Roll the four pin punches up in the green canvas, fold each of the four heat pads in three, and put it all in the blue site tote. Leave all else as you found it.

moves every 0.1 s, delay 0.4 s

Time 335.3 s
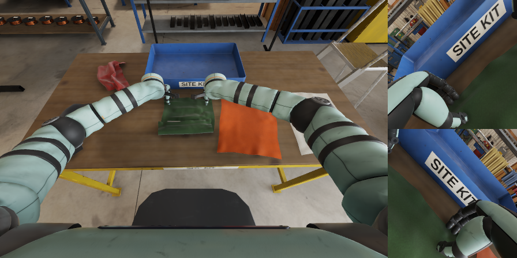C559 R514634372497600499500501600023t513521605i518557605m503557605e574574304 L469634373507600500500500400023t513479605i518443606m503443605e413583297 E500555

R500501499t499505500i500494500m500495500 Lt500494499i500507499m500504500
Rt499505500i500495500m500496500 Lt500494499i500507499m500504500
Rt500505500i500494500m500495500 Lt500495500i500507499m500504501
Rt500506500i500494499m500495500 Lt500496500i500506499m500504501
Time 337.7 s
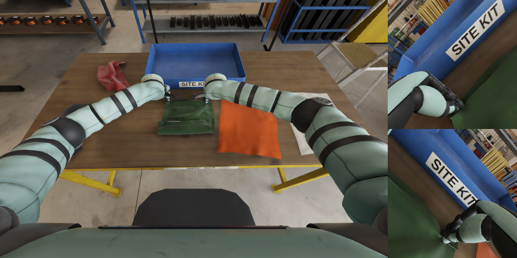C559 R514634371497600499500501600000t512534606i518539605m504542606e575574304 L470634372507600500500500400000t511459603i518462604m504460604e413584296 E500555

hold
R500501498
hold
L500500499
hold
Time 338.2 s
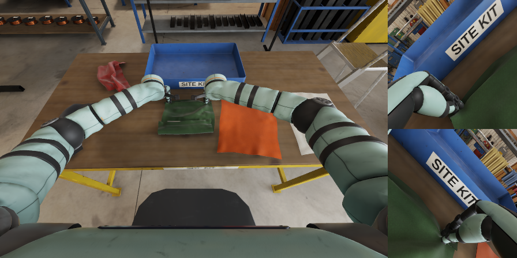C559 R514634370497600499500501600000t512534606i518539605m504542606e575574304 L470634371507600500500500400000t511459603i518462604m504460604e413584296 E500555

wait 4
R501497497500500501500 L501495498499500501500
R501492496499500502500 L501489497498500502500
R501486495498500502500 L501482496498500503500
R501481493 L501478493498500503500
R501479490499500501500 L501478490
R501480488 L501479488
R500481487 L500480487
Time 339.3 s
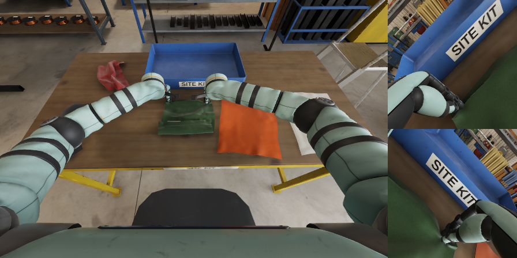C559 R515632369496600499500501600000t512535606i518539605m504542606e577574303 L470632370505600498500498400000t511459603i518462604m504460604e413583296 E500555

R500481487 L500481486t502500500i500499500m500500501
R500483485 L500482484
R500484484 L500483483t502501500i499499500m500499500
R500485483501500500500 L500484482500500501500t503488495i498509496m500504497
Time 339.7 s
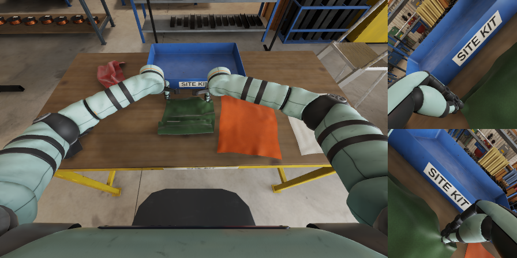C559 R515625365494600497500503600000t512535606i518540605m504542606e580571303 L470624367503600497500497400000t511459603i518462604m504460604e410580297 E500555

R501486482 L500485481501500501500t502491496i499507497m500503498
R500488481501500500500 L500487480502500500500t501497498i500504499m500501500
R500489480502500500500 L500488479502500500500t501502500i501499501m500499501
R500490479502500500500e506495499 L500490479502500500500
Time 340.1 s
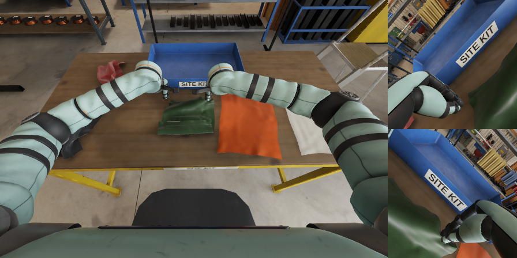C559 R514617359494600497500503600000t512535606i518540605m504542606e584568303 L470616360503600497500497400000t511460603i519459605m504459605e407578296 E500555

R500492480502500500500 L500492479502500500500t500502500i500499500m499499501
R501494482503500499500 L500494480502500500500
R500495484 L500495483502500500500i501499500
R500496487501500500500 L500496487
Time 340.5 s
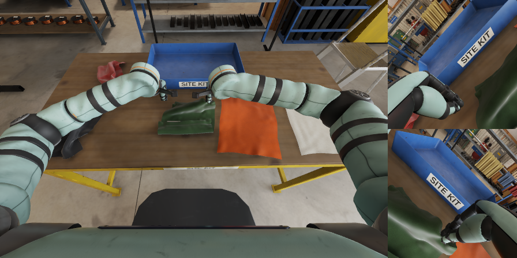C559 R515612351494600500500500600000t512535606i518540605m504542606e588567302 L470610352502600500500500400000t511460603i519459605m503459605e403577294 E500555

R500497491501500500500 L500498491501500500500t500500499
R500498495501500500500 L500498495i501497501
hold
hold
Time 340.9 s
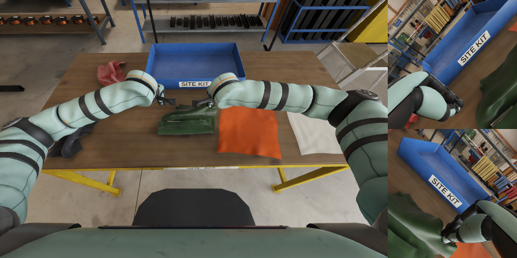C559 R515610344495600504500496600000t512535606i518540605m504542606e590566301 L469608344502600504500504400000t511462603i519460605m502459605e399577292 E500555

Li501498501
hold
hold
R500499503 L498499504
